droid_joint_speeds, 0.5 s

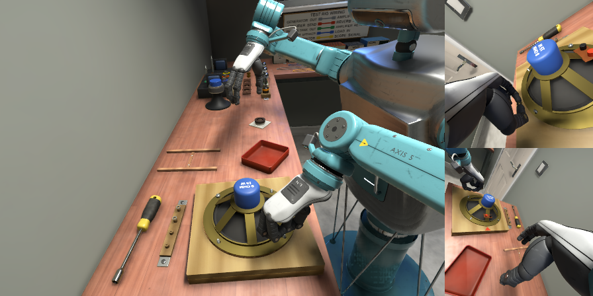R joints 123 50 -72 123 93 -83 43, 458 -136 1063, 0 0 -100, 83 56 0, 81, tips 15 -1 124, 21 94 126, 4 95 126. L joints 125 58 -105 139 61 -89 99, 468 233 909, 1 0 -100, -95 -30 -1, 0, tips 17 -35 106, 19 -56 108, 7 -44 66. Torso joints 178. Base. Camera 575 529 1310, -3 -85 -53, -99 10 -10

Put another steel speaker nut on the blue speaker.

[0.01, 0.00, 0.00, 0.00, 0.00, -0.01, 0.00, 0.16, 0.000, 0.000, 0.000, 0.000, 0.000, 0.000, 0.000, 0.000, 0.000, 0.00, -0.05, -0.09, 0.07, -0.07, 0.00, 0.14, 1.00, 0.000, 0.000, 0.000, 0.000, 0.000, 0.000, 0.000, 0.000, 0.000, -0.002, 0.000, 0.000, 0.000]
